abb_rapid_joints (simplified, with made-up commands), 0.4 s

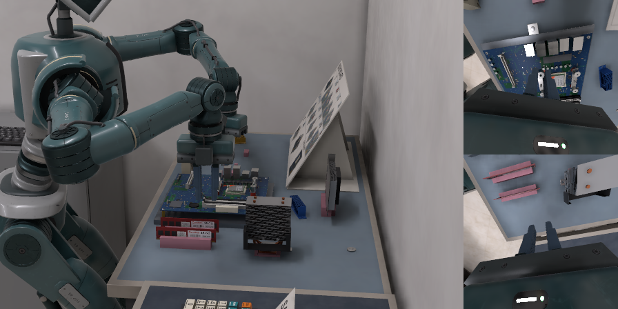R joints 131 96 -120 128 -86 101 139, 303 -395 154, 0 0 -100, 96 -27 0, 21. L joints 98 9 -102 95 98 -78 136, 403 -35 95, -1 -1 -100, 78 -62 0, 12. Torso joints 345. Base. Camera 101 -1721 708, 18 93 -33, 98 -19 0
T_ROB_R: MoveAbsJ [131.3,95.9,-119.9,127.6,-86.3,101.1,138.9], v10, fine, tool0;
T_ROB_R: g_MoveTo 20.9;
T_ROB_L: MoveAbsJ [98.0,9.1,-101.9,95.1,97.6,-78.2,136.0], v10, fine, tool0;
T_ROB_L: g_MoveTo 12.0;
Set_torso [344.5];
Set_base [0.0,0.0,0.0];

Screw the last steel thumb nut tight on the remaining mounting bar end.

T_ROB_R: MoveAbsJ [131.3,96.0,-119.9,127.6,-86.3,101.1,138.8], v10, fine, tool0;
T_ROB_L: MoveAbsJ [96.6,3.6,-102.3,92.8,96.6,-77.0,150.9], v100, fine, tool0;
T_ROB_L: g_MoveTo 0.0;
Set_base [-0.1,0.0,0.0];
